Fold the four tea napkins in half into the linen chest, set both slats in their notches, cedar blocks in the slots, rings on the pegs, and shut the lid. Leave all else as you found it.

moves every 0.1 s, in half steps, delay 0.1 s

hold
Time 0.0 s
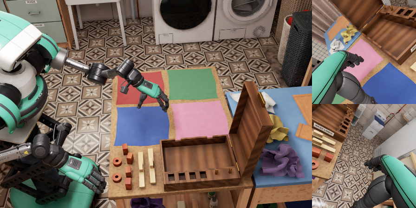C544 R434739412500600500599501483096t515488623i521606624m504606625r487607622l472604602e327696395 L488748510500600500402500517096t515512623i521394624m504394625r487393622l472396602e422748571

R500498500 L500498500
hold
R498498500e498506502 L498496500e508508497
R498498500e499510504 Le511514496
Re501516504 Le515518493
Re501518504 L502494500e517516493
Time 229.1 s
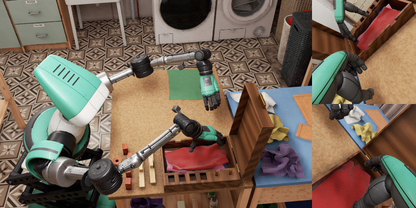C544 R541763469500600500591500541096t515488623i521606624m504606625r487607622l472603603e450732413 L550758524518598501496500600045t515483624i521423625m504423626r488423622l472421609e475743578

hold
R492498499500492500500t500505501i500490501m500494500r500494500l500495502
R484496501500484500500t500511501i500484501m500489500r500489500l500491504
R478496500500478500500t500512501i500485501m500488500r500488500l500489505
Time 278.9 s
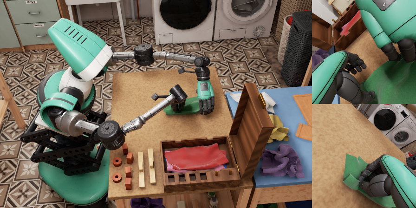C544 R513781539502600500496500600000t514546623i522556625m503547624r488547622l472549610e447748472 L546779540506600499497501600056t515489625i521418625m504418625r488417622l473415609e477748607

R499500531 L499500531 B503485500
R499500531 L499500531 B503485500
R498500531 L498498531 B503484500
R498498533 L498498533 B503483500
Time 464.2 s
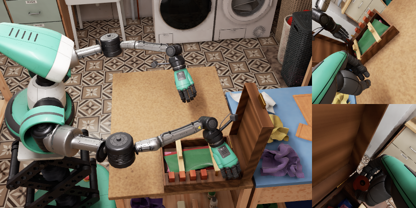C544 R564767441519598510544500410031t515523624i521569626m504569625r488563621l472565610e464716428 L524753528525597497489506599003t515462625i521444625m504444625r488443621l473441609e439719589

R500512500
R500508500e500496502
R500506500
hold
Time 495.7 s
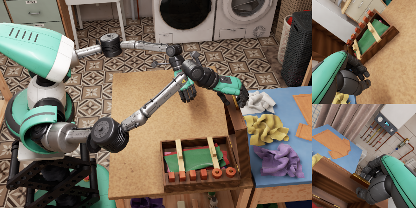C544 R559695461525597505596474507022t515528624i521566625m504566625r488566622l472568609e457696421 L524753528525597497489506599003t515462625i521444625m504444625r488443621l473441609e439719589

R463510497509498492500
R460510495511496492500
R460512495511496492500e470520445
R458514493511496492500
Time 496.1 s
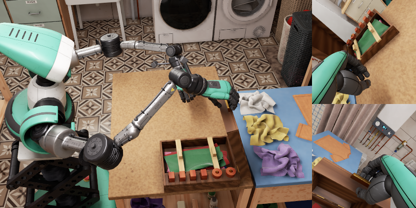C544 R553697461531595511595468507022t515528624i521566625m504566625r488566622l472568609e453700412 L524753528524597497489506599003t515462625i521444625m504444625r488443621l473441609e439719589

R456514494511496492500
R456516494511496492500
R457518496513494492500
R457522496513494492500
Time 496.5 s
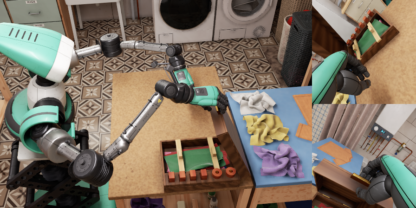C544 R544700460537591519592461507022t515528624i521565625m504566625r488566622l472568609e446705401 L524753528524597497489506599003t515462625i521444625m504444625r488443621l473441609e439719589

R456522494513494492500
R458522493515492491500
R460526493515492491500
R462528495515492493500
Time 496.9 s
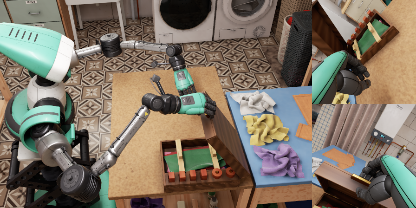C544 R535704459542586529589454507022t515528624i521565625m504566625r488565621l472568609e436711392 L524753528525597497489506599003t515462625i521444625m504444625r488443621l473441609e439719589

R464530494513492494500
R467532496513492494500r499502501
R471534497511492496500r499503501
R475534496511492496500r499505502
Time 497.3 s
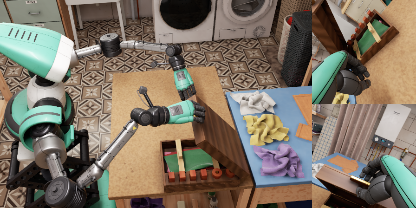C544 R526709458547579540584447506022t515528624i521565625m504566625r488563620l472568609e423717384 L524753528525597497489506599003t515462625i521444625m504444625r488443621l473441609e439719589

R479534498511492496500
R482534499509494494500
R486534499508494497500r499506503
R488534500508494497500r499507503
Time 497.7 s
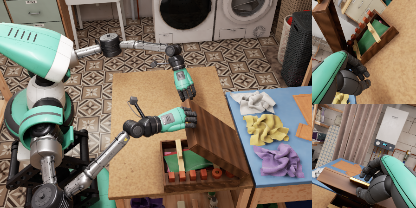C544 R520713458549573547581442506022t515528624i521565625m504566625r488562620l472568609e416719381 L524752527525597497489506599003t515462625i521444625m504444625r488443621l473441609e439719589

R492532499508494497500r499508503
R494530501506494499500r499509504
R503524504504496501500r499510504
R509518504r499511504
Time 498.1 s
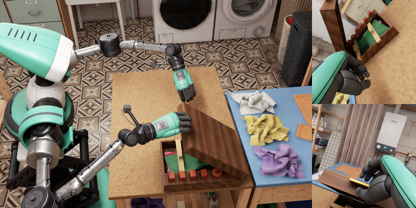C544 R516716457551569552578438506022t515528624i521565625m504566625r488561619l472568609e409720379 L524752527525597497489506599003t515462625i521444625m504444625r488443621l473441609e439719589

Rr499512505
Rr499512505
Rr499513505
R511514506500500500500r499514505
R511514506497500496500r499515505
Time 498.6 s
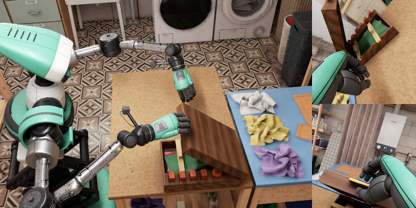C544 R515717457551568552578438505022t515528624i521565625m504566625r488562620l472568609e408720379 L524752527525597497489506599003t515462625i521444625m504444625r488443621l473441609e439719589

R511514506497502494500r498515505
R511514506497504494500r498513504
R511516506497504492500
R511514504496504491500
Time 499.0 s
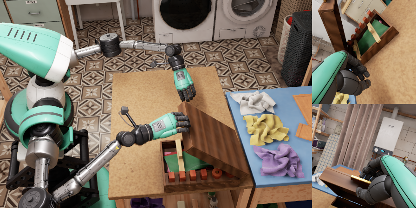C544 R515717457557566548574433505023t515528624i521566625m504567626r488568622l472568609e407721379 L524752528525597497489506599003t515462625i521444625m504444625r488443621l473441609e439719589

R509512504494504489500i500499500m500498500
R509510504494506489500i500498500r498509502
R507508505496506489500m500497499r499506501
R500498502496506487500m500499500r501493498
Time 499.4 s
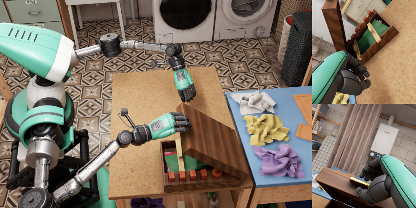C544 R516718458565563543568427504023t515527625i521565625m504565626r486577625l472568609e407721379 L525753528525597497489506599003t515462625i521444625m504444625r488443621l473441609e439719589

R496496501496506487500t500502500r501491498
R496496501496506489500m500501500r501492498
R498498500496504491500
R500500500497504492500t500503499
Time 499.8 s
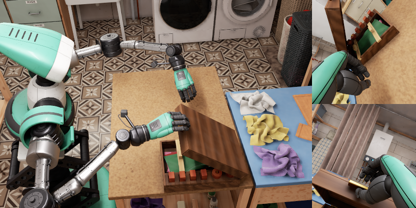C544 R516718458572558538561421504024t515526625i521565625m504565625r487567622l472568609e407722379 L524753528525597497489506599003t515462625i521444625m504444625r488443621l473441609e439719589

Rt500504499
R500498500500500498500
hold
hold
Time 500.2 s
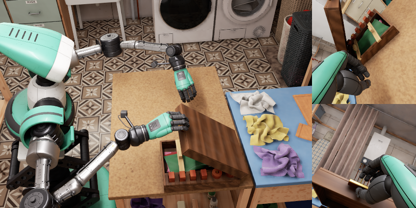C544 R516718458574556537559419504022t515528624i521565625m504566625r487566622l472568609e407722379 L524753528525597497489506599003t515462625i521444625m504444625r488443621l473441609e439719589

R498500500t500500499i500504500m500503500r500502500l500503500
R496500499502496502500t500496499i500507500m500506500r500505500l500506500
R496502499505494503500t500495500
R496504499505494503500t500495500i500503500
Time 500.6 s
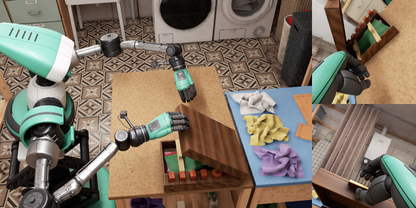C544 R516718458573556539559420505029t515525624i521570625m504570625r487570622l472572609e406722379 L524753528525597497489506599003t515462625i521444625m504444625r488443621l473441609e439719589

R496508499505494505500t500497500
R493512497505494505500
R491514497505494505500
R489514498505492503500
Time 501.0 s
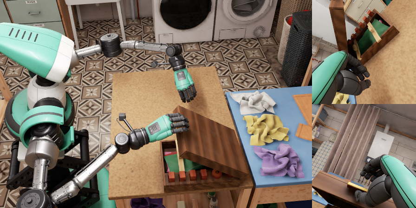C544 R514720458569557545562422504036t515521624i521571625m504572625r487571622l472574609e403722379 L524753528525597497489506599003t515462625i521444625m504444625r488443621l473441609e439719589

R489514498505492503500t501501501
R489516498505494503500
R489518498505494503500
R489518498505492503500t500502500
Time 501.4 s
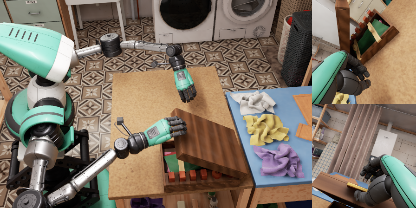C544 R512723458566557549563423505036t515521625i521571625m504572625r487571622l472574609e401723378 L524753528525597497489506599003t515462625i521444625m504444625r488443621l473441609e439719589

R489516498507492503500
R489518498506494501500
R489518496506494501500
R487520498504492501500t499502499
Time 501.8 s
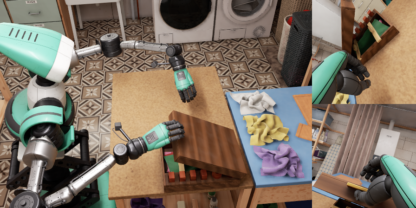C544 R509727457562555556564423504035t516521625i521571625m504572625r487571622l472574609e397725378 L524753528525597497489506599003t515462625i521444625m504444625r488443621l473441609e439719589

R487522498504492501500
R489522498506494499500
R489522496506494499500
R489522498504494501500
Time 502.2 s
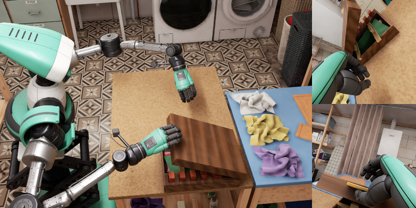C544 R507732457559553561564423504034t515522624i521571625m504572625r487571622l472574609e394731379 L524753528525597497489506599003t515462625i521444625m504444625r488443621l473441609e439719589

R489522498504494501500
R489522498504494501500
R489522498t500501500
R492522499502498500500
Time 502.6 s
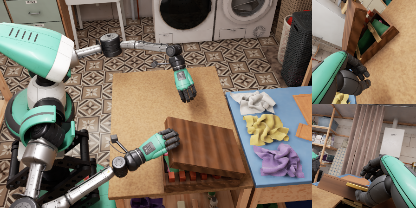C544 R504737456557552564564424505034t515522624i521571625m504572625r487571622l472574609e391736380 L524753528525597497489506599003t515462625i521444625m504444625r488443621l473441609e439719589

R492522499
R489520498502498498500
R490522500
R492520499502498498500
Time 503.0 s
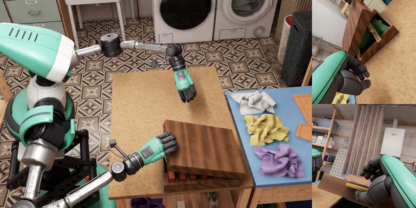C544 R503741456557550565563423505034t515522624i521571625m504572625r487571622l472574609e388742381 L524753528525597497489506599003t515462625i521444625m504444625r488443621l473441609e439719589

R492520499501500496500t501501500
R492520499499500496500
R492518499499500496500
R494518499501498496500
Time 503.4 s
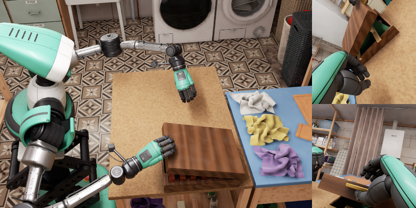C544 R501746456558549566561421505034t515522624i521571625m504572625r487571622l472574609e385748384 L524753528525597497489506599003t515462625i521444625m504444625r488443621l473441609e439719589

R494518499
R494516499500500498500
R494514501500500498500t500502501
R494514501502500498500
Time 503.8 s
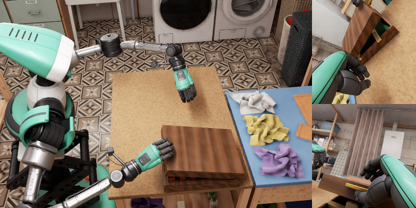C544 R500749456559547566559420505035t515522625i521571625m504572625r487571622l472574609e383752386 L524753528525597497489506599003t515462625i521444625m504444625r488443621l473441609e439719589

R496514501502500498500t500502500
R496512501500500498500
R496512501500500498500
R498510498500500498500
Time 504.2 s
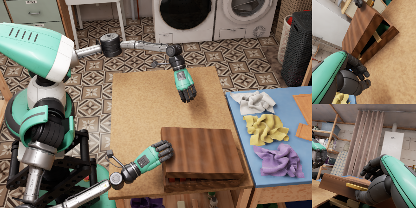C544 R499752456559546566558419504034t515523625i521571625m504572625r487571622l472574609e382755388 L524753528525597497489506599003t515462625i521444625m504444625r488443621l473441609e439719589

hold
hold
hold
R498504500e499492496
R496508501500500498500t500501499e499486492
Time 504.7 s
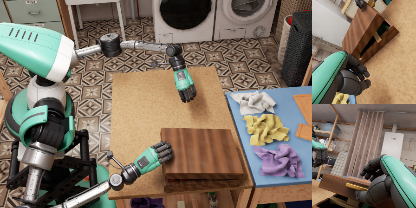C544 R499753456560545566557418504034t515523625i521571625m504572625r487571622l472574609e381756388 L524753528525597497489506599003t515462625i521444625m504444625r488443621l473441609e439719589

R496510501e502480489
R496512501502498498500e503474485
R496512501501498496500e507468482
R496516499499500496500e511464482
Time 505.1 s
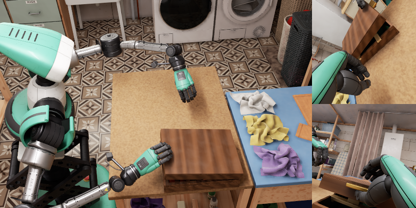C544 R498755456560544567556418504034t515523624i521571625m504572625r487571622l472574609e381753387 L524753528525597497489506599003t515462625i521444625m504444625r488443621l473441609e439719589

R496518499499502496500e513464483
R498518498t501500500e514466485
R498518500500500498500e516470487
R498518500500500498500e518472489
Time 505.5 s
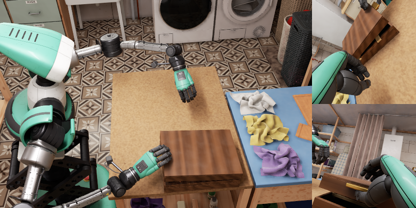C544 R498759456561543566554416504034t515522624i521571625m504572625r487571622l472574609e384745383 L524753528525597497489506599003t515462625i521444625m504444625r488443621l473441609e439719589

R498518500502500498500t500501500e519476491
R498514500e517476491
R498514500e513480492
R498512500e511484494
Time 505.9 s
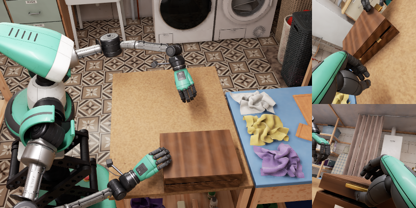C544 R497763456562542567553415504035t515522624i521571625m504572625r487571622l472574609e388739381 L524753528524597497489506599003t515462625i521444625m504444625r488443621l473441609e439719589

R500512500e513486496
R500510500e511488496
hold
hold
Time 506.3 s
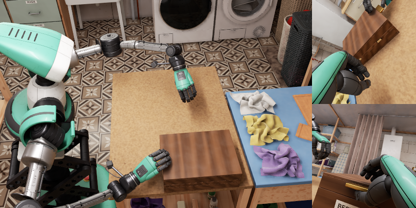C544 R497765456562541567553415504034t515522624i521571625m504572625r487571622l472574609e390737380 L524753528525597497489506599003t515462625i521444625m504444625r488443621l473441609e439719589

hold
hold
R491498494t500496500i500503500m500503500r500504500l500503500 L491496504t500503500i500497500m500498500r500497500l500498500
R483496485t500491500i500509500m500509500r500509500l500509500e482488499 L481492508t500509500i500492500m500492500r500492500l500492500
